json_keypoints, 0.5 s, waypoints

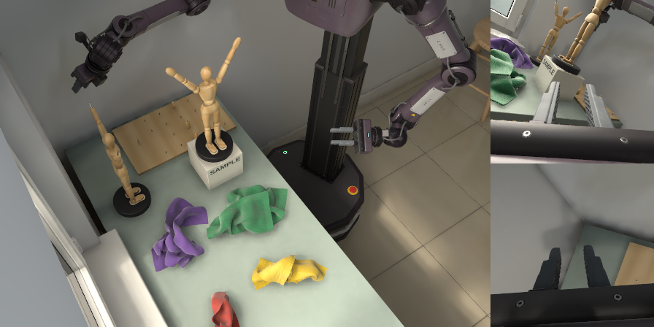R 626 -522 1109, 28 -55 -79, -96 -7 -28, 27. L 193 150 911, 64 -76 12, -72 -54 43, 30. Base. Camera 1184 534 2207, -46 -35 -82, -59 81 -2
{"right": {"points": [592.8, -456.3, 1204.0, 648.9, -520.2, 1116.1, 603.5, -523.8, 1102.6]}, "left": {"points": [116.4, 241.5, 897.2, 174.9, 136.5, 921.8, 211.0, 163.6, 900.5]}, "base": [0.0, 0.0, 0.000]}

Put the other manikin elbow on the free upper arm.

{"right": {"points": [592.1, -459.5, 1203.1, 648.2, -523.2, 1115.0, 603.0, -526.7, 1101.4]}, "left": {"points": [115.7, 238.8, 898.1, 174.2, 133.9, 922.4, 210.3, 161.0, 901.2]}, "base": [8.2, 26.5, -0.034]}
